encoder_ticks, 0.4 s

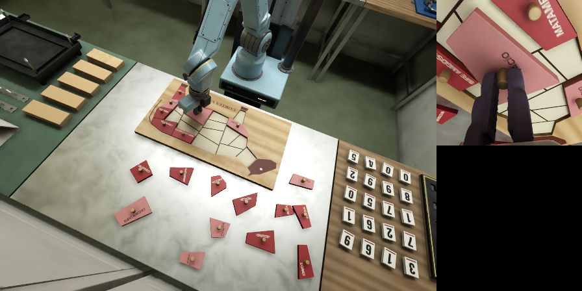R joints 18 25 11 111 -19 52 -84, 513 -73 85, 0 1 -100, -92 40 0, 10. Torso joints 415. Base. Camera 960 121 697, -48 -10 -87, -38 92 10
2248,2330,2169,3308,1828,2643,1088,10,415,0,0,2048

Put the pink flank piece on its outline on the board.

2258,2359,2163,3315,1832,2598,1092,0,415,0,0,2048
